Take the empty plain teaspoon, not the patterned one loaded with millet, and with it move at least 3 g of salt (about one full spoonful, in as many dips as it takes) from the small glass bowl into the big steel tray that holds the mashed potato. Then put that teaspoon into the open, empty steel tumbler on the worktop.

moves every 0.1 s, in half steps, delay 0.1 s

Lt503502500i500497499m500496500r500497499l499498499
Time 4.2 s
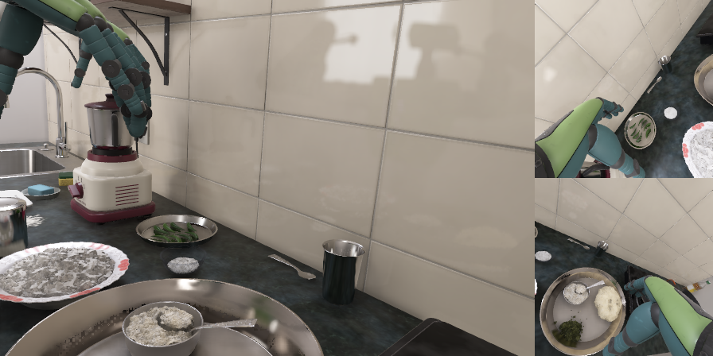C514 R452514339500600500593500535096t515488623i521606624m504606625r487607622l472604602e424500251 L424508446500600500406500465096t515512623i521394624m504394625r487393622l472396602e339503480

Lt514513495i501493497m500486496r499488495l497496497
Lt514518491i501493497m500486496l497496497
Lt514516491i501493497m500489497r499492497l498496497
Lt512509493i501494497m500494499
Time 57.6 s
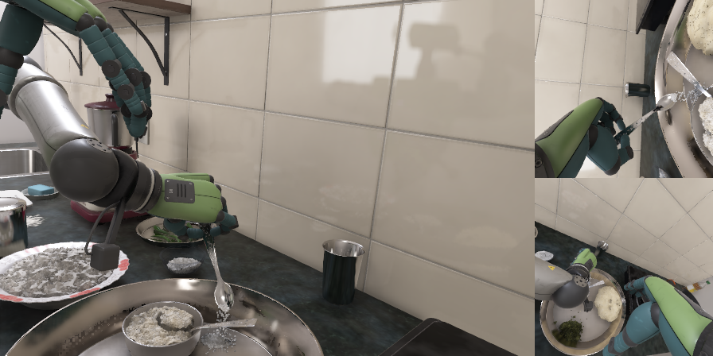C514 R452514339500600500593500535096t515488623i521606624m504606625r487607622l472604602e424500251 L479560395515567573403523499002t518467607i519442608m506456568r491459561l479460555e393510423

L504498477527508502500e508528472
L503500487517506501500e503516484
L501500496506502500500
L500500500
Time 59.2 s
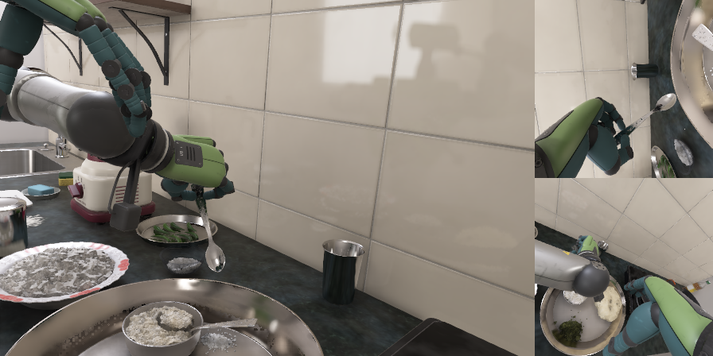C514 R452514339500600500593500536096t515488623i521606624m504606625r487607622l472604602e424500251 L473547403489564576403509478002t518467607i519442608m506456568r491459561l479460555e394514419

L449502588491466508500e480496557
L447504587489466509500e479504556
L449504585488468508500e476506556
L450504586488468508500e475502555
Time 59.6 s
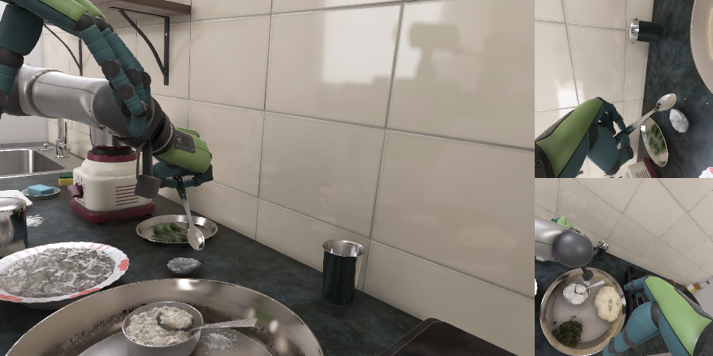C514 R452514339500600500593500536096t515488623i521606624m504606625r487607622l472604602e424500251 L461548422467568565411501454002t518467607i519442608m506456568r491459561l479460555e390513431

L451504585489468509500e473482550
L453506580489468509500e474464546
L460516568489472507500e476466537
L471528549493480505500e484478525
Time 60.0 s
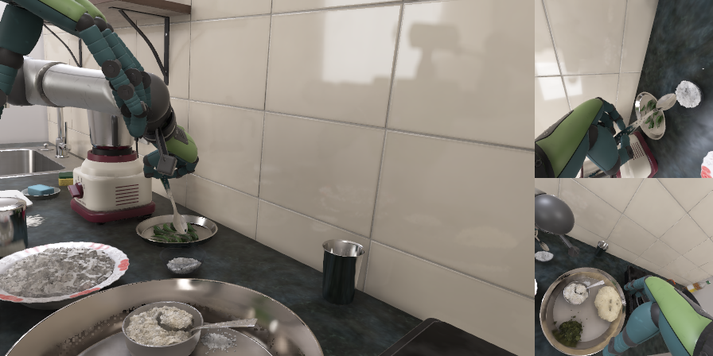C514 R452514339500600500593500536096t515488623i521606624m504606625r487607622l472604602e424500251 L450550439449571549424491435002t518467607i519442608m506456568r491459561l479460555e384510443

L485538527497490503500e492488512
L494540510e499494502
L499526502
hold
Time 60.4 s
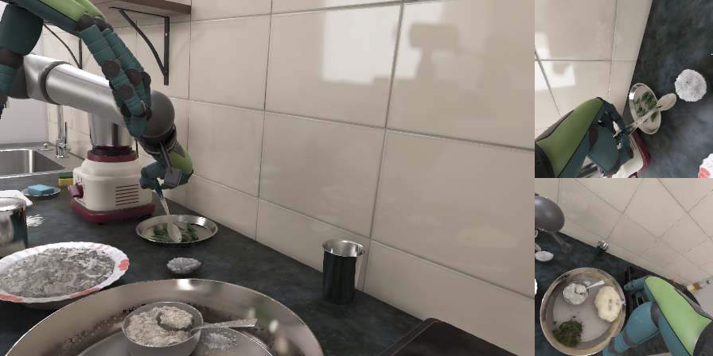C514 R452514339500600500593500535096t515488623i521606624m504606625r487607622l472604602e424500251 L447557444445571544429488430002t518467607i519442608m506456568r491459561l479460555e382507446

hold
hold
L498516499
L497536497502500501500
L496544499
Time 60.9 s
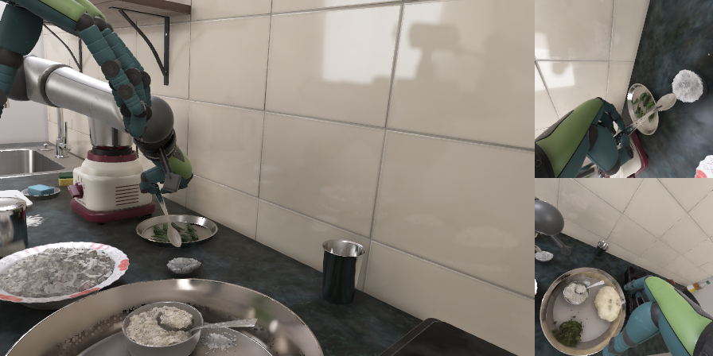C514 R452514339500600500593500536096t515488623i521606624m504606625r487607622l472604602e424500251 L446560444445571544429489431002t518467607i519442608m506456568r491459561l479460555e382508446

L496542499
L493536502494500495500
L492530506489500488500
L491522508486500483500
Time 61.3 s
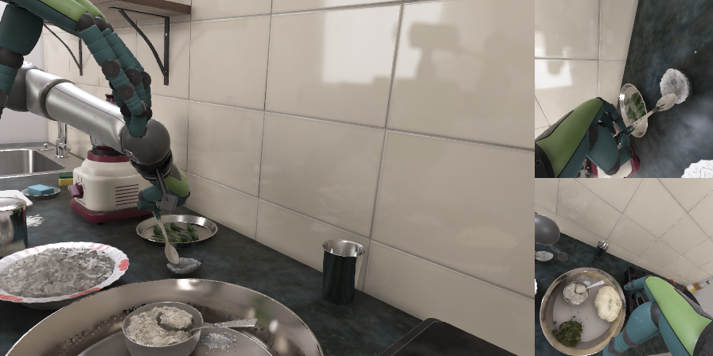C514 R452514339500600500593500535096t515488623i521606624m504606625r487607622l472604602e424500251 L445569444447573543429488431002t518467607i519442608m506456568r491459561l479460555e381513447

L489524507483500480500e468504541
L489524507483500477500
L489524507481500476500
L493526505478500476500
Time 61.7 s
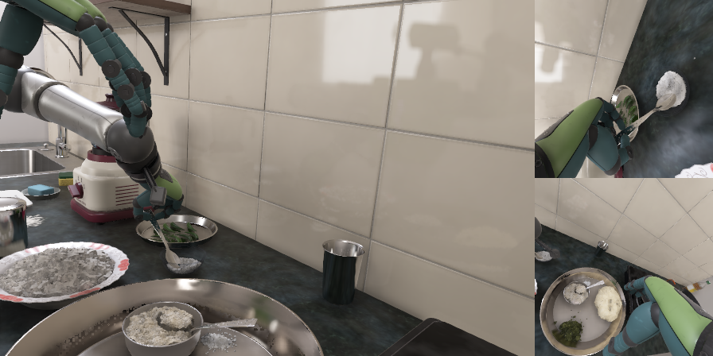C514 R452514339500600500593500536096t515488623i521606624m504606625r487607622l472604602e424500251 L444574445459585533427492432002t518467607i519442608m506456568r491459561l479460555e375514456

L496524502478500476500
L497524500481500476500
L500524500480500475500
L503522500478500473500
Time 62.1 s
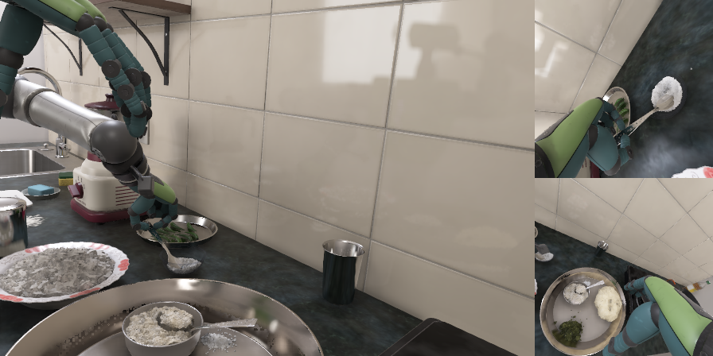C514 R452514339500600500593500536096t515488623i521606624m504606625r487607622l472604602e424500251 L443580445476595519426494433002t518467607i519442608m506456568r491459561l479460555e366519464

L504520501478500473500
L503518503478500473500
L500514506476500472500
L496508507476498472500e446512530
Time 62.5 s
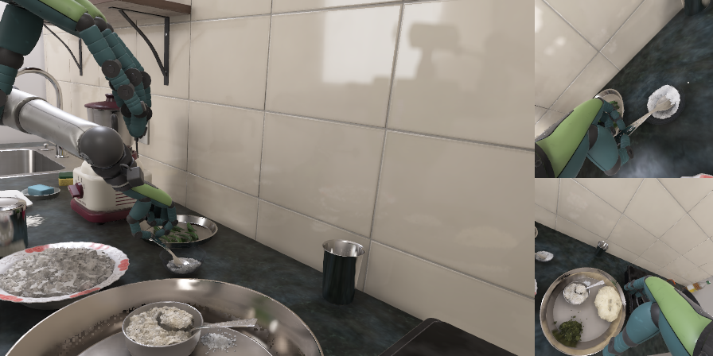C514 R452514339500600500593500536096t515488623i521606624m504606625r487607622l472604602e424500251 L445585445496600503425498434002t518467607i519442608m506456568r491459561l479460555e357524471

L494504508476498472500
L493502505480500475500
L495500503481500479500
L497498503489500488500
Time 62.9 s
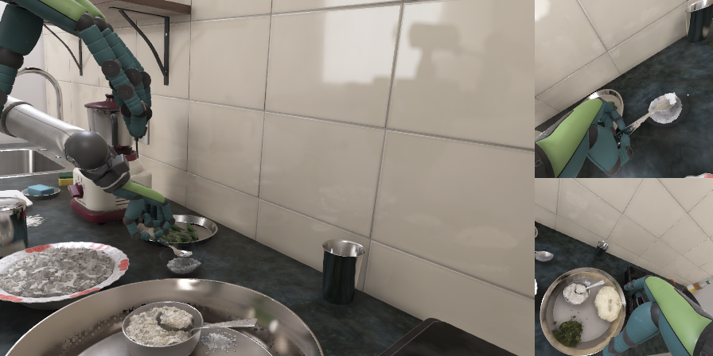C514 R452514339500600500593500536096t515488623i521606624m504606625r487607622l472604602e424500251 L445585445515598486425502433002t518467607i519442608m506456568r491459561l479460555e345527477

L499500502497500495500
hold
L500500500
hold
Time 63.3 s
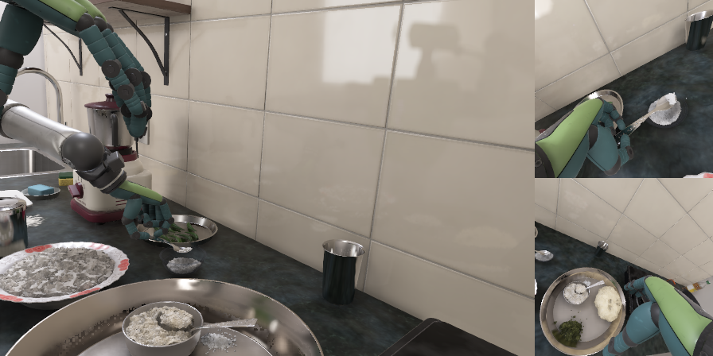C514 R452514339500600500593500535096t515488623i521606624m504606625r487607622l472604602e424500251 L445585445519597483425503433002t518467607i519442608m506456568r491459561l479460555e342528478

hold
hold
hold
L503480503
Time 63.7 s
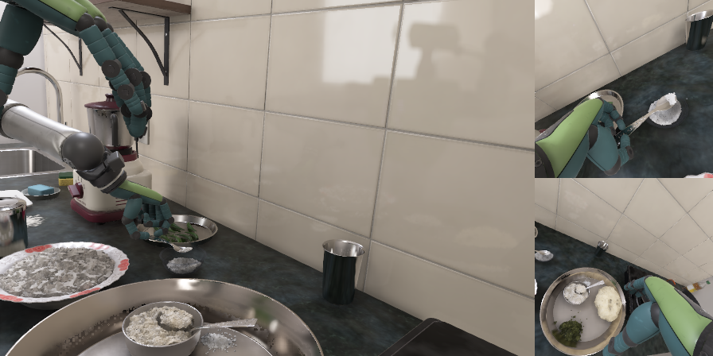C514 R452514339500600500593500535096t515488623i521606624m504606625r487607622l472604602e424500251 L445585446519597483425503433002t518467607i519442608m506456568r491459561l479460555e342528478

L507462501497500500500
L513458485
L520466462
L530478434500500503500e555490476
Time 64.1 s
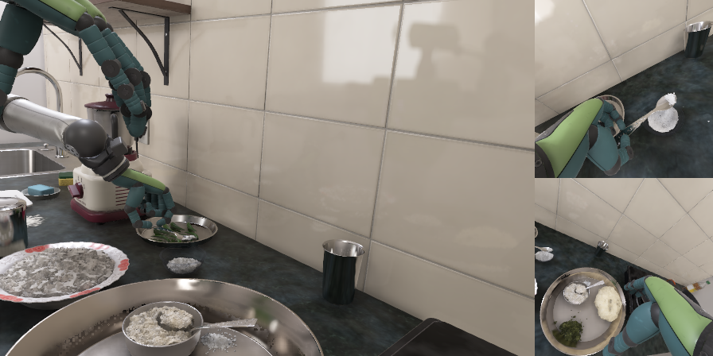C514 R452514339500600500593500536096t515488623i521606624m504606625r487607622l472604602e424500251 L447578443519597482425502433002t518467607i519442608m506456568r491459561l479460555e343526478

L537490416502500504500e572494462
L541494406503500503500e580500452
L540498403503500503500e578502446
L540496403503500503500e577502440
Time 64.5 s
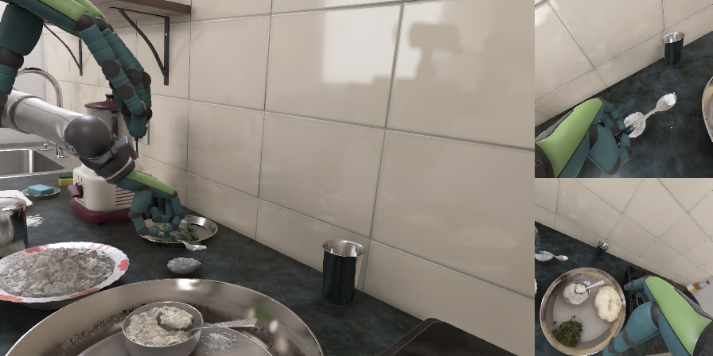C514 R452514339500600499593500535096t515488623i521606624m504606625r487607622l472604602e424500251 L454576425517597483425502433002t518467607i519442608m506456568r491459561l479460555e357525470

L539496405503500503500e573502436
L539496407503500503500e568500432
L533496421504500501500e557496436
L526492441513504500500
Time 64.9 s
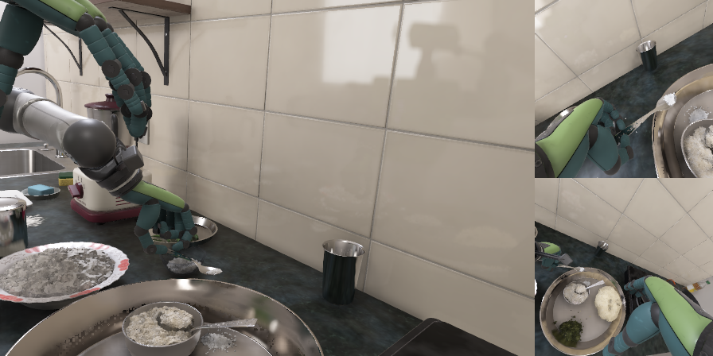C514 R452514339500600499593500535096t515488623i521606624m504606625r487607622l472604602e424500251 L463575405515598486425502433002t518467607i519442608m506456568r491459561l479460555e373525456

L520488467524508499500
L514484486531510498500
L508482497534510497500
L507482501537510497500
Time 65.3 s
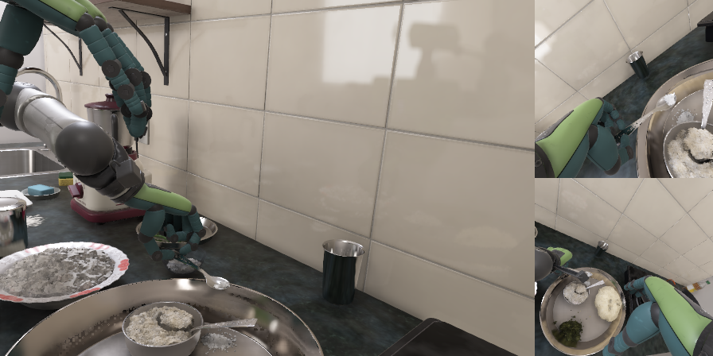C514 R452514339500600500593500535096t515488623i521606624m504606625r487607622l472604602e424500251 L467572399515599503422514439002t518467607i519442608m506456568r491459561l479460555e381522446

L508482499538512498500
L507484495537512497500
L505484494537510497500e517472470
L505486494537510497500
